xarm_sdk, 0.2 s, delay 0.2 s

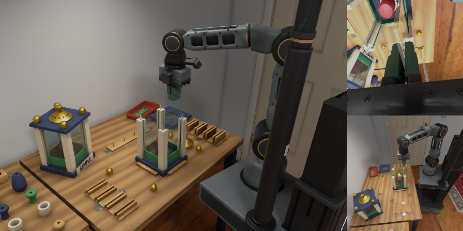R 340 192 1085, 0 1 -100, -98 -21 0, 5. Base. Camera -392 776 1516, 69 -55 -48, -61 -79 2
arm.set_servo_cartesian([340.3, 191.9, 1085.5, 179.9, 0.7, -78.0])
arm.set_gripper_position(43)
base.move(0.0, 0.0, 0.0)

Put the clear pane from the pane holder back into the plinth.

arm.set_servo_cartesian([340.1, 191.9, 1055.0, 179.8, 0.6, -77.9])
arm.set_gripper_position(51)
